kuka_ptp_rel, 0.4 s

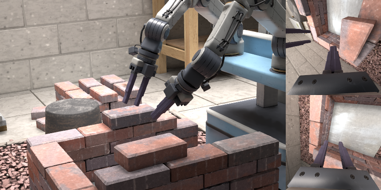R joints -31 53 62 -19 49 -54, 852 94 437, 39 -6 -92, -92 -12 -38, 35. L joints 23 49 80 54 58 -43, 841 245 431, 35 -60 -72, -9 74 -66, 0. Torso joints 174. Camera 1441 1455 891, -40 -87 -28, -90 43 -4

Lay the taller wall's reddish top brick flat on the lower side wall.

R: PTP_REL {A1 -4.81, A2 13.41, A3 -20.14, A4 -3.15, A5 3.34, A6 7.51}
L: PTP_REL {A1 6.41, A2 10.00, A3 -11.95, A4 2.99, A5 3.86, A6 -6.73}
L: GRIP(1.4)
